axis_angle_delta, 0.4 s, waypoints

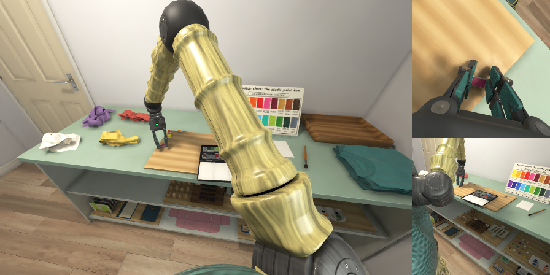R 788 -296 45, -31 12 -94, 36 93 0, 29. Base. Head -40 36. Camera 118 -57 573, 62 -52 -59, -64 -77 0

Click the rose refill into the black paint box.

position: -2.7 -2.0 3.0; rotation: 0.01 -0.03 1.00 6.4; gripper: 1.8
base: 0.0 0.0 0.0
